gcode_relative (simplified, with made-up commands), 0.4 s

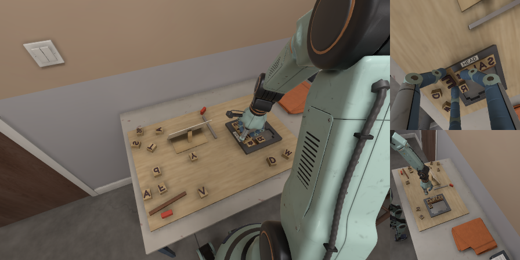R 360 -184 125, 8 2 -100, 55 -83 3, 34, tips 0 -28 146, 17 10 144, -23 14 147. Base. Camera 41 180 711, 56 -25 -79, -40 -92 0

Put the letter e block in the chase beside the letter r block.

G91 G1 X20.9 Y-81.7 Z-27.8 A0.0 B-0.1 C-2.6 S18.4
